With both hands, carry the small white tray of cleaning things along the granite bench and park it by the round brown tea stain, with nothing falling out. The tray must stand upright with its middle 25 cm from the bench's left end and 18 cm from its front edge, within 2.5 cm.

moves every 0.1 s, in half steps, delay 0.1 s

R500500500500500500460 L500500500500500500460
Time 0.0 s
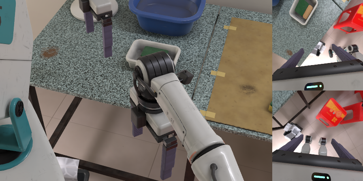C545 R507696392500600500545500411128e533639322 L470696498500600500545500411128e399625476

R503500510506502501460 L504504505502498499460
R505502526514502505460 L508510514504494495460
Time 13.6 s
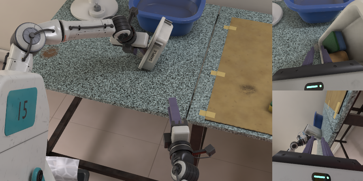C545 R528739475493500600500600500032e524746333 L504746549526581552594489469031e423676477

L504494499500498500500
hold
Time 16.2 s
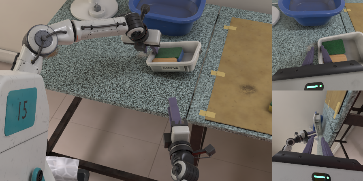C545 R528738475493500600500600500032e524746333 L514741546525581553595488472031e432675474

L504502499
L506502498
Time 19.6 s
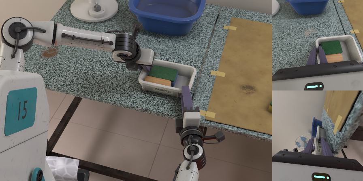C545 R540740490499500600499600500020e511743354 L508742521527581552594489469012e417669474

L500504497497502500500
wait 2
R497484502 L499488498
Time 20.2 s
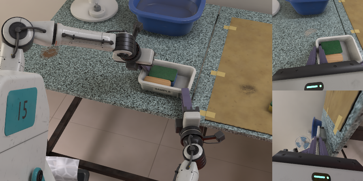C545 R540739490499501600499600499011e511742353 L507741522526581552595489469012e417669474

R456458498e536480475 L458460494
R449474499e535476476 L452476496
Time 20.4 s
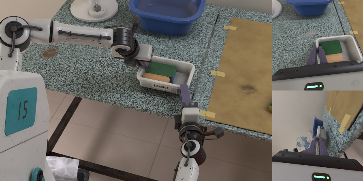C545 R538735490499501600500600499011e514741352 L505737521526581552594489469012e414668474

R453490498e528472484 L456490496
R452496499 L456498496
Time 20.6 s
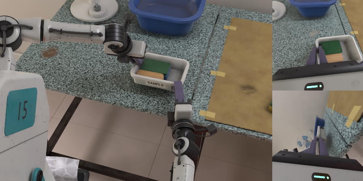C545 R532732490499500600500600500011e518738349 L500734521527581552594489469012e408668474

R449496499 L456498496
R440496498 L448498494
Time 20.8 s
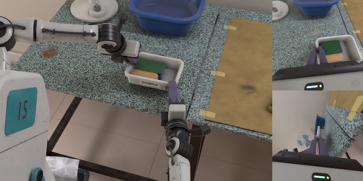C545 R527732490499500600500600500011e522732347 L495734521526581552595489469012e403669474

R426496496 L432500494
R414498496 L417500493
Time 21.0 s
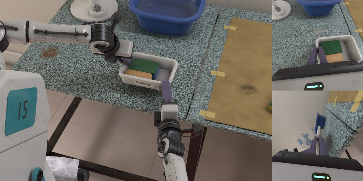C545 R520731489500500600500600500011e524715349 L487733521526581552595489469012e393674475

R411498495 L412500494
R414498496 L415500497e422624517
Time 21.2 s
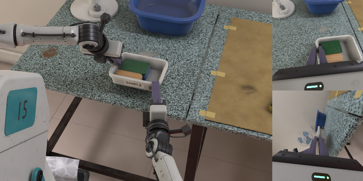C545 R513731489500500600500600500011e523711350 L480733520527581552594489469012e387677476

R425500497 L428500497e454664525
R439500499 L440500498e497682525
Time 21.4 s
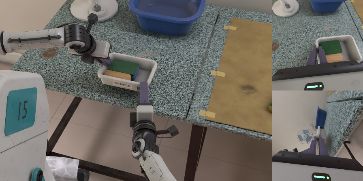C545 R503731488500500600500600500011e521706352 L471733520527581552594489469012e378690477

R444498500 L448496497e523666513
R442504499 L446504496e520632497
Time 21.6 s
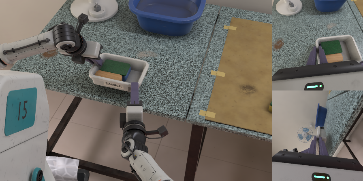C545 R497732488500500600500600500011e519704354 L464733520527581552594489468012e378709480

R442518499 L445520497e505602484
R447530500 L450530498e487574477
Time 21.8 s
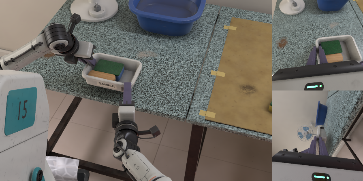C545 R491732488500500600500600500011e517703356 L458734519527581552594489469012e380724480

R467532500 L469534499e481542479
R486528501e501536502 L488530497e479524483
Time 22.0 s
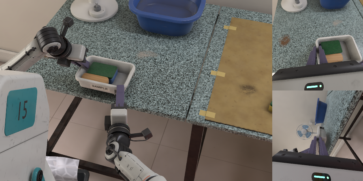C545 R484736488500500600500600500011e515706359 L452738519527581552594489469012e378734477

R496520501e505536496 L497520500e487510490
R498512501e505526496 L502512499e491504494
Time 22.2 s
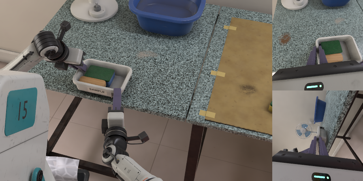C545 R484739488499500600500600500011e515708359 L451741519526581552594489469012e377735476

R498506501
hold
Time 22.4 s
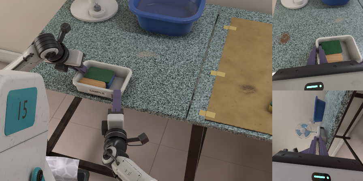C545 R484740488499500600500600500011e515711359 L451742519526581552594489469012e376735475

hold
R498502501498498501520
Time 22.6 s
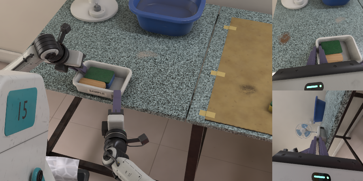C545 R484740488499499600500600501011e515712358 L451742519526581552594489469012e376735475

hold
hold
hold
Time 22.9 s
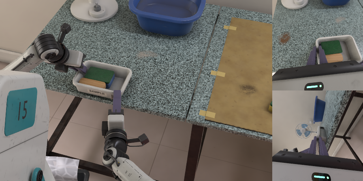C545 R484740488499499600500600501011e515712358 L451742519526581552594490469012e376735475

hold
hold
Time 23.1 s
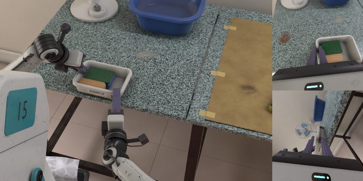C545 R483740488498500600500600500031e515712358 L451742519527581552594489469012e376735475

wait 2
R503498500
hold
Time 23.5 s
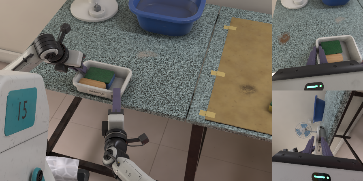C545 R483740488498500600500600500031e516712358 L451742519527581552594489469012e376735475

R501500502
hold
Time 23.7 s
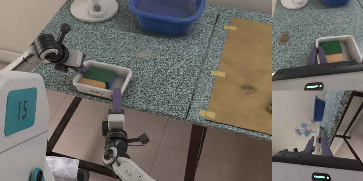C545 R484740488498500600500600500031e516712358 L451742519527581552594489469012e376735475

hold
R500500493 L492504516
R501500484 L481504535
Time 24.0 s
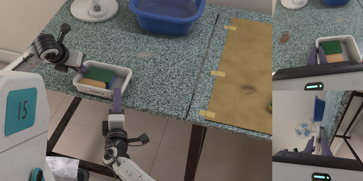C545 R484740488498500600499600500031e516712358 L451742519527581552594489468012e376735475

R502500476 L471504555
R500502470 L463504571
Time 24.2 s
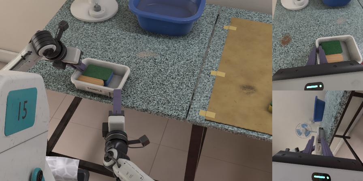C545 R484740485498500600499600500031e518711356 L448742526528581551594488467012e376737474

R499502466 L459504579
R499502466 L458504580
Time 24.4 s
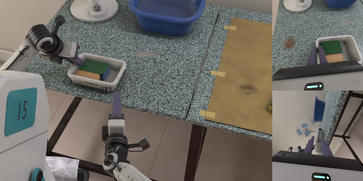C545 R484740482498500600500600500031e519710355 L445742532528581551594488467012e375738474

R502500466 L458504577
R502500466 L458504577
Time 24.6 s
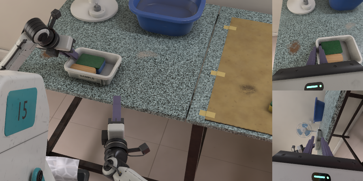C545 R484740477498500600500600500031e522709352 L440742542528581551594488467012e376737474

R500500470 L463504571e495476506
R500500477 L469504559
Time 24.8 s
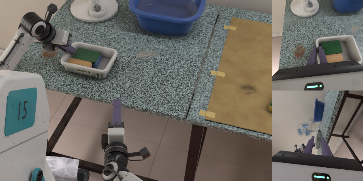C545 R484740473498500600500600500031e523708350 L436742550528581551594488467012e375735475

R499500483 L476504544
R502502489 L482504529
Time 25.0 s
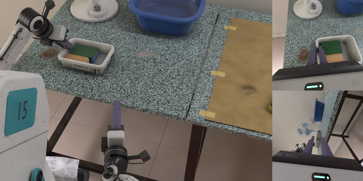C545 R484740472499500600500600500031e524708349 L434742554528581551594488467012e375733475

R501500494 L489504516
R499500498
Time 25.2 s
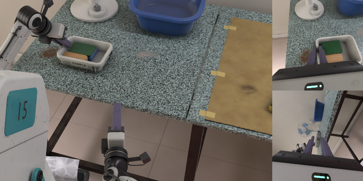C545 R484740470498500600500600500031e525708348 L432742556528581551594488468012e375733476

hold
hold
hold
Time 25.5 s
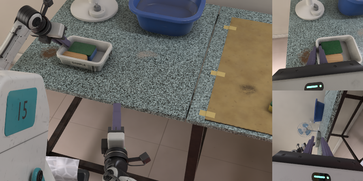C545 R484740470498500600500600500031e525708348 L432742556528581551594488468012e375732476

hold
R498502501
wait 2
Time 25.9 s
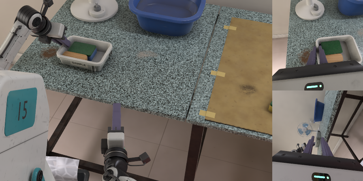C545 R484740470498500600500600500031e525708348 L432742556528581551594488468012e375732476

hold
L497502502498498501514
L497500502
hold
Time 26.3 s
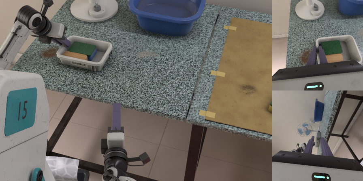C545 R484740470498500600500600500031e525708348 L432742557528581551594489468012e375732476

L498500501500500500500
hold
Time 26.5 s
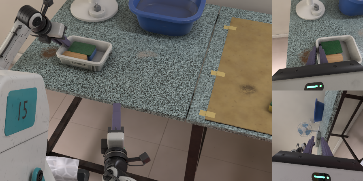C545 R484740470498500600500600500031e525708348 L432742557527581551594489468024e375732476

hold
hold
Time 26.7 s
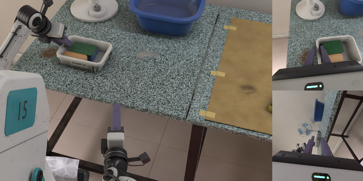C545 R484740470498500600500600500031e525708348 L432742557527581551594489468026e375732476

L500484500
L499466498
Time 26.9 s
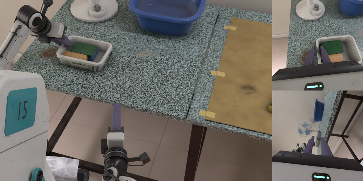C545 R484740471498500600500600500031e525708348 L432741557527581551594489468026e375731476

L498446497
L495434494
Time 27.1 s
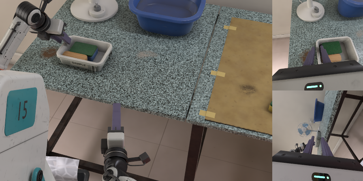C545 R484740470498500600500600500031e525708348 L432737557527581551594489468026e375730477

L491430482
L489434473
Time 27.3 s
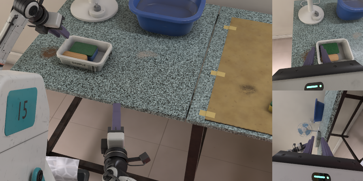C545 R484740470498500600500600500031e525708348 L431729556527581552594489468026e376725478

L490444467
L490454467
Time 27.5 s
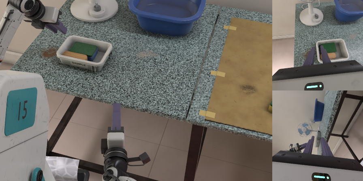C545 R484740471498500600500600500031e525708348 L430722552527581552594489468026e376722479

L494474479
hold
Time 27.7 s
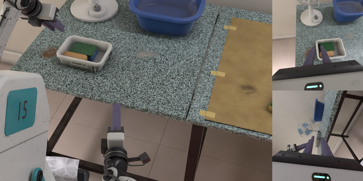C545 R484740470498500600500600500031e525708348 L429717548527581552594489468026e376720479

hold
hold
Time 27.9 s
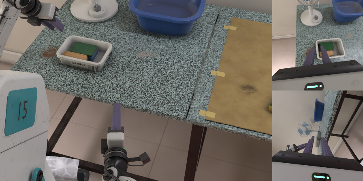C545 R484740471498500600499600500031e525708348 L429717548527581552594489468026e376719479

hold
hold
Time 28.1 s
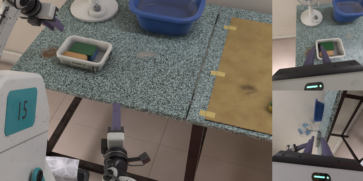C545 R484740470498500600500600500031e525708348 L429717548527581552594489468026e376719479

hold
hold
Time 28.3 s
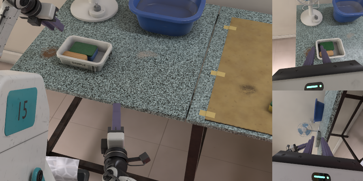C545 R484740470498500600500600500031e525708348 L429717548527581551594489468026e376719479

hold
hold
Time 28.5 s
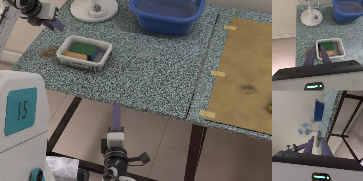C545 R484740470498500600500600500031e525708348 L429717549527581551594489468026e376719479

hold
hold
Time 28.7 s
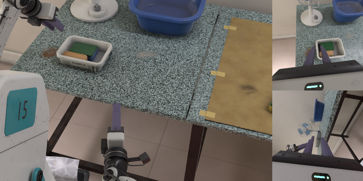C545 R484740470498500600500600500031e525708348 L429717549527581551594489468026e376719479

done
